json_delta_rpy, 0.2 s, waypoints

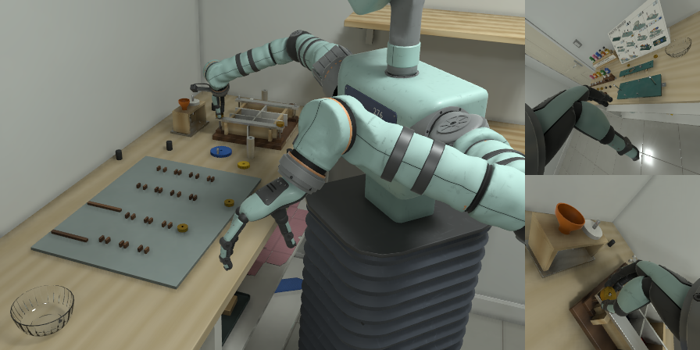R 127 -799 86, 0 0 -100, -49 -87 0, 19, tips 9 25 104, 21 55 105, 5 57 105. L 484 314 361, 0 0 -100, -100 0 0, 81, tips 13 10 103, 18 -89 104, 3 -90 105. Base. Camera 754 893 828, -37 -79 -48, -91 42 2

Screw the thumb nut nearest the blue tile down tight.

{"right": {"position": {"x": 0.9, "y": -0.9, "z": 0.9}, "rotation": {"roll": 0.0, "pitch": 0.1, "yaw": -6.5}, "grip": 0.05, "thumb": {"thumb_x": 10.0, "thumb_y": 28.0, "thumb_z": -12.0}, "index": {"index_x": -2.2, "index_y": -12.2, "index_z": -4.5}, "middle": {"middle_x": -0.5, "middle_y": -14.6, "middle_z": -6.6}}, "left": {"position": {"x": 0.1, "y": 0.2, "z": -0.1}, "rotation": {"roll": -0.1, "pitch": 0.0, "yaw": 0.0}}, "base": {"forward": -0.1, "left": -0.1, "turn_left": 0.0}}
